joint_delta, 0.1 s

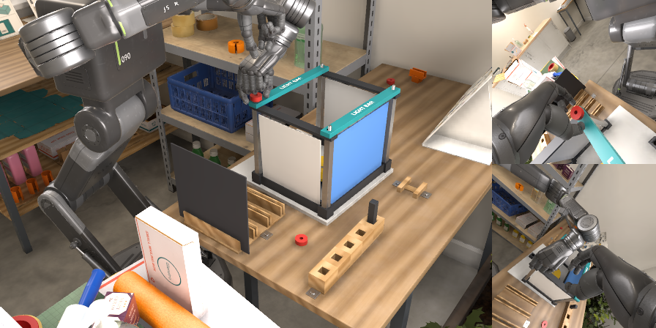R joints 116 38 -93 87 130 -67 -32, 469 -76 1227, 3 9 -100, 16 98 9, 23, tips 15 28 125, 24 66 126, 7 66 126, -10 40 66, -22 39 59. L joints 87 23 -75 85 117 -84 -60, 417 4 1069, 0 0 -100, 54 84 0, 25, tips 15 -19 124, 15 -75 126, 7 -44 74, -10 -40 65, -22 -40 58. Torso joints 337. Base. Camera 918 -1007 1629, -39 73 -56, 90 44 -5

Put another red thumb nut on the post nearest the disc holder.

Rt500500500i500500500m500500500r500501499l500500500 L504499503499503496503502t500502500i500500500m500500500r500500500l500500500 B500500500
